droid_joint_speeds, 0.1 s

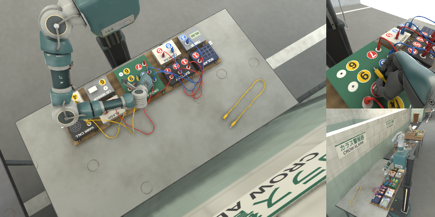R joints 41 32 -95 101 90 -61 -43, 183 15 34, -46 -20 -86, -38 93 -1, 11, tips 16 29 107, 17 66 108, 7 44 74, -10 40 66, -21 39 60. Torso joints 870. Base. Camera 630 -91 1187, -20 12 -97, 50 86 0

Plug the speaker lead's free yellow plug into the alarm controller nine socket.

[-0.13, 0.19, 0.09, 0.15, -0.13, 0.35, 0.35, 0.89, 0.000, 0.000, 0.000, 0.000, 0.000, 0.000, 0.000, 0.000, 0.000, 0.000, 0.000, 0.000, 0.000, 0.000, 0.000, 0.000, 0.000, 0.000, 0.00]
